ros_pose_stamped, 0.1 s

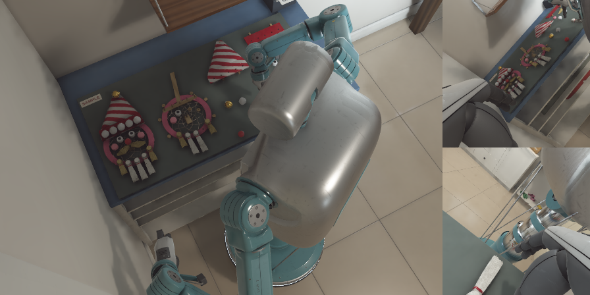R 243 -253 66, 0 0 -100, -81 58 0, 96, tips 15 -11 124, 24 104 125, 6 105 126. L 179 410 281, 0 0 -100, -77 64 0, 96, tips 15 12 123, 21 -106 124, 4 -106 125. Base. Camera -78 497 1553, 23 -32 -92, -84 -55 -2
right_pose: {position: {x: 0.2429, y: -0.2532, z: 0.0655}, orientation: {x: -0.456, y: 0.890, z: 0.001, w: 0.002}}
right_gripper: {position: 0.0960}
right_thumb: {thumb_x: 0.0149, thumb_y: -0.0106, thumb_z: 0.1235}
right_index: {index_x: 0.0236, index_y: 0.1043, index_z: 0.1247}
right_middle: {middle_x: 0.0064, middle_y: 0.1046, middle_z: 0.1255}
left_pose: {position: {x: 0.1794, y: 0.4095, z: 0.2808}, orientation: {x: 0.423, y: -0.906, z: 0.000, w: 0.000}}
left_gripper: {position: 0.0960}
left_thumb: {thumb_x: 0.0152, thumb_y: 0.0120, thumb_z: 0.1231}
left_index: {index_x: 0.0212, index_y: -0.1057, index_z: 0.1242}
left_middle: {middle_x: 0.0041, middle_y: -0.1062, middle_z: 0.1253}
base: {forward: 0.0000, left: 0.0000, turn_left: 0.000}

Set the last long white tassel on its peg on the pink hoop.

right_pose: {position: {x: 0.2310, y: -0.2672, z: 0.0552}, orientation: {x: -0.454, y: 0.891, z: -0.001, w: -0.001}}
right_thumb: {thumb_x: 0.0150, thumb_y: -0.0105, thumb_z: 0.1236}
right_index: {index_x: 0.0236, index_y: 0.1042, index_z: 0.1247}
right_middle: {middle_x: 0.0063, middle_y: 0.1048, middle_z: 0.1255}
left_pose: {position: {x: 0.1794, y: 0.4095, z: 0.2808}, orientation: {x: 0.423, y: -0.906, z: -0.001, w: 0.000}}
